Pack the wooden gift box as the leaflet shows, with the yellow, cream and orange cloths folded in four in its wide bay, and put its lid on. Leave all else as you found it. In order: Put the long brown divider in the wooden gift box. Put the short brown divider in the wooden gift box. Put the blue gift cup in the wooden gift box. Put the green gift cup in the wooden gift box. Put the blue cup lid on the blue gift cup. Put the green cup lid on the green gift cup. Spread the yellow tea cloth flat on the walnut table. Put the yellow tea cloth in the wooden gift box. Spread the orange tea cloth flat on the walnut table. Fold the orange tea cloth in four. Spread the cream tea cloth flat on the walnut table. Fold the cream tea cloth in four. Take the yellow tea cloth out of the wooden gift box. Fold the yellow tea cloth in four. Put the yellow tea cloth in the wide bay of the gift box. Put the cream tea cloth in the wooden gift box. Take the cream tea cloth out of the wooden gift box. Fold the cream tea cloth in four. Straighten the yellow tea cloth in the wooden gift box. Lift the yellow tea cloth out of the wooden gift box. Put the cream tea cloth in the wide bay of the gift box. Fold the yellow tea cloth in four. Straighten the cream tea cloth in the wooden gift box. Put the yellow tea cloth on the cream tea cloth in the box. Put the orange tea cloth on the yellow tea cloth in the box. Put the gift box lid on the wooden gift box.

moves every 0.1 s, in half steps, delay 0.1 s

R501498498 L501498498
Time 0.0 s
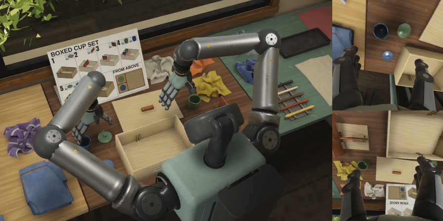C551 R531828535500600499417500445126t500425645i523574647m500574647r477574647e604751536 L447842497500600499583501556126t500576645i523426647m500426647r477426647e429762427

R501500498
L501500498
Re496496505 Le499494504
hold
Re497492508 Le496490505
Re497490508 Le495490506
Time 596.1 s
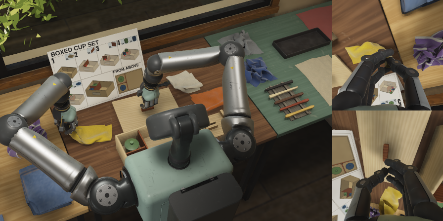C551 R498861552489598518551521417000t500493645i523502646m500507648r477502646e575766534 L418858510500600503400500502000t500507645i523504644m500490649r477504645e398765439

L503494500497494500500
L503496500498494499500
L502496501498492499500
L500494500499492502500
L502494501499492502500
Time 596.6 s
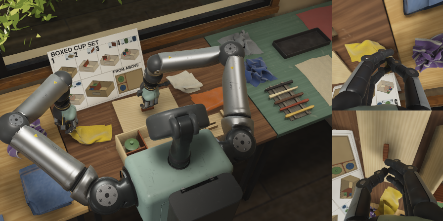C551 R498861552489598518551521417000t500493645i523502646m500507648r477502646e575766534 L418857511500600502400501494000t500507645i523504644m500490649r477504645e399764440

L502496501500492500500
L502496501498494499500
L503496500497494500500
L503496500499494502500
L501496498500496500500
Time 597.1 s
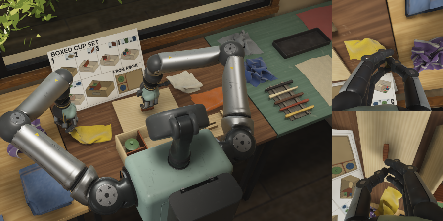C551 R498861552489598518551521417000t500493645i523502646m500507648r477502646e575766534 L418856511500600500401500488000t500507645i523504644m500490649r477504645e400764442

L501496498500496500500
hold
L500498500500498500500e510492510
hold
hold
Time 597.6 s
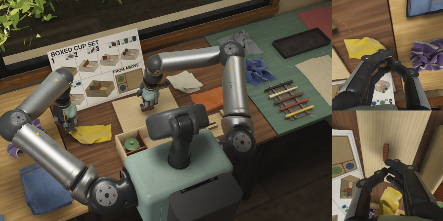C551 R498861552489598518551521417000t500493645i523502646m500507648r477502646e575766534 L418856511500600500401500485000t500507645i523504644m500490649r477504645e400763442

hold
hold
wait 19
L503496500500498500500
L503492500
L504488501500498500500
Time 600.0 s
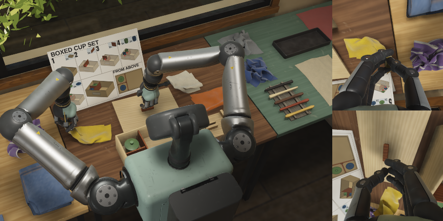C551 R498861552489598518551521417000t500493645i523502646m500507648r477502646e575766534 L418855512500600500401500484000t500507645i523504644m500490649r477504645e401762442

L503486502500496500500
L502484504500494500500
L503484505500492500500
L505482504500492500500e511488509
L505480504500494500500e514482508
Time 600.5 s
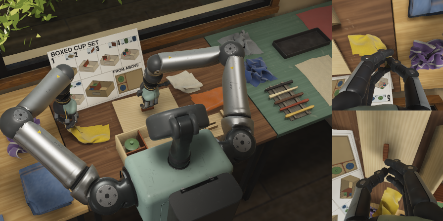C551 R498861552489598518551521417000t500493645i523502646m500507648r477502646e575766534 L418851513500600500402500478000t500507645i523504644m500490649r477504645e402760443

L503480505500494500500e514482508
L505482507500492500500e514484508
L503482505500492500500
L503480505500494500500
L503482505500494500500
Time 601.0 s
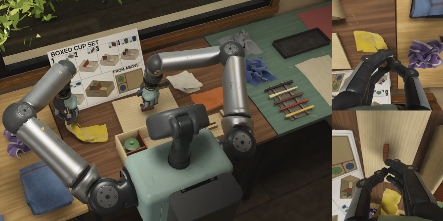C551 R498861552489598518551521417000t500493645i523502646m500507648r477502646e575766534 L419846515500600500404500472000t500507645i523504644m500490649r477504645e405756444

L505484504
L503488502500496500500
L502490501500496500500
L503492500
L503492500502498501500
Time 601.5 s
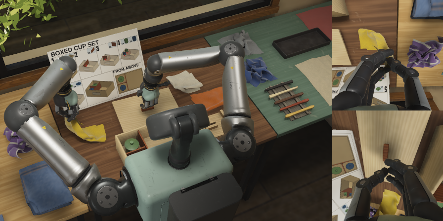C551 R498861552489598518551521417000t500493645i523502646m500507648r477502646e575766534 L420843516500600499405500469000t500507645i523504644m500490649r477504645e406755445

hold
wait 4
L500500497
hold
Rm500497498
hold
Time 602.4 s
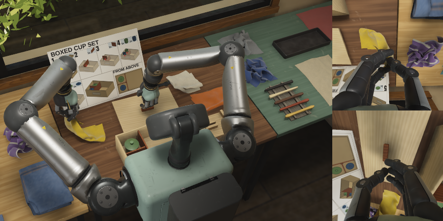C551 R498861552489598518551521417000t500493645i523502646m500507648r477502646e575766534 L419843516500600500405500468000t500507645i523504644m500490649r477504645e406755444

hold
hold
Rm500496499
Rt500502499
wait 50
L500500497
L501504496
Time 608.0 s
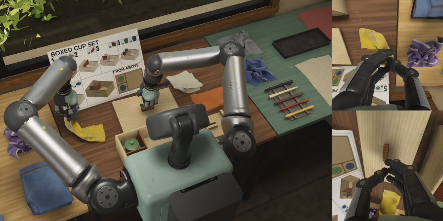C551 R498861552489598518551521417000t500493645i523502646m500508648r477502646e575766534 L419843516500600500405500468000t500507645i523504644m500490649r477504645e406755444

L499508494
L496510492
L495514491
L493516492
L493516492
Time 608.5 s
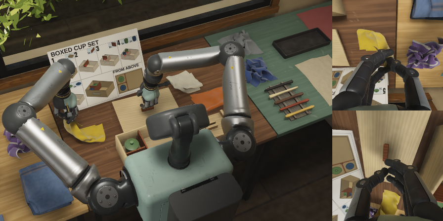C551 R498861552489598518551521417000t500493645i523502646m500508648r477502646e575766534 L418847515500600500405500468000t500507645i523504644m500490649r477504645e404757443

L493516489
L493518489
L495518491
L495516491
L495516491
